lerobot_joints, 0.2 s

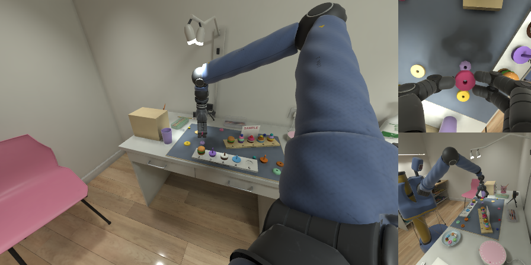R joints -34 131 23 107 -62 25 -13, 697 -510 83, 1 0 -100, -84 54 -1, 32, tips 0 -28 158, 15 26 160, -15 26 160. Torso joints 446. Base. Head -37 31. Camera 126 -61 535, 68 -52 -52, -60 -80 0
{"j1.pos": -33.6, "j2.pos": 130.7, "j3.pos": 22.8, "j4.pos": 107.4, "j5.pos": -62.1, "j6.pos": 25.3, "j7.pos": -13.3, "grip.pos": 21, "thumb_x.pos": 0.0, "thumb_y.pos": -28.4, "thumb_z.pos": 158.1, "index_x.pos": 15.2, "index_y.pos": 26.2, "index_z.pos": 159.7, "middle_x.pos": -15.2, "middle_y.pos": 25.8, "middle_z.pos": 160.5, "t1.pos": 446.0, "forward.pos": 0.0, "left.pos": 0.0, "turn_left.pos": 0.0, "pan.pos": -37.2, "tilt.pos": 30.9}

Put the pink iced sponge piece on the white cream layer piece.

{"j1.pos": -28.3, "j2.pos": 126.1, "j3.pos": 21.7, "j4.pos": 114.0, "j5.pos": -66.2, "j6.pos": 23.5, "j7.pos": -5.2, "grip.pos": 19, "thumb_x.pos": 0.0, "thumb_y.pos": -26.8, "thumb_z.pos": 157.4, "index_x.pos": 15.2, "index_y.pos": 24.8, "index_z.pos": 159.3, "middle_x.pos": -15.2, "middle_y.pos": 24.4, "middle_z.pos": 159.5, "t1.pos": 445.1, "forward.pos": 0.0, "left.pos": 0.0, "turn_left.pos": 0.0, "pan.pos": -37.1, "tilt.pos": 31.0}
